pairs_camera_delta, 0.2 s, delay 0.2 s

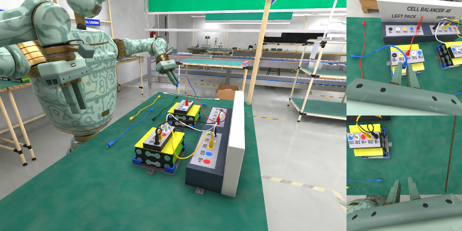R -251 -23 486, 14 91 38, -14 40 -91, 21. L 14 -173 954, 49 87 -5, -62 31 -72, 13. Base. Camera 431, 1 -91 -41

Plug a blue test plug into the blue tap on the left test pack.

R: position x=+0 y=+0 z=+0 rotation rx=+0.1 ry=+0.0 rz=+0.0 | L: position x=+8 y=+54 z=-75 rotation rx=-2.9 ry=+2.2 rz=-2.7 grip=-13
